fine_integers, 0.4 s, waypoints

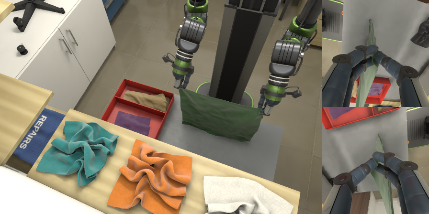R 457 -160 358, 7 0 -100, -99 15 -6, 0, tips 0 -4 146, 12 5 147, -12 5 147. L 458 165 358, 7 0 -100, 98 16 7, 0, tips 0 6 147, 12 -5 148, -12 -5 148. Base. Camera 972 30 1183, -42 -24 -88, -38 92 -8
45750,-15963,35845,-20132,23474,-682,0,0,-412,14636,1152,470,14728,-1151,483,14740,45771,16519,35778,20021,23441,712,0,0,579,14653,1152,-543,14759,-1152,-473,14788,0,0,0

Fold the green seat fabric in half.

48856,-15964,33309,-19791,23076,-1264,0,0,796,14026,1151,-427,14330,-1151,-489,14333,48839,16549,33283,19730,23091,1332,0,0,-615,14130,1152,447,14304,-1151,612,14289,-1,-1,0
